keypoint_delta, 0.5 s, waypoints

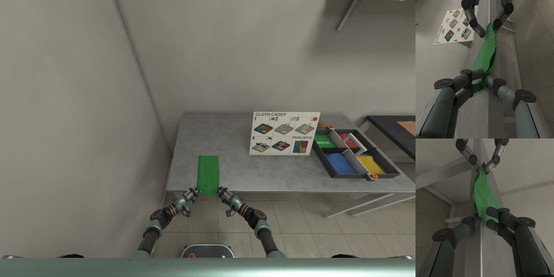R 64 800 295, -73 22 65, -1 -95 31, 5, tips 0 -12 146, 12 10 147, -12 10 147. L -57 800 294, 74 21 64, 0 95 -31, 0, tips 0 8 144, 12 -9 146, -12 -7 146. Base. Head 0 49. Camera 1610, 0 75 66, 100 0 0

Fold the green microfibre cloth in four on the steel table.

R500500501500494502500504498t500516495i500486496m500486497 L500500500t500488494i500509496m500511495 B500500500
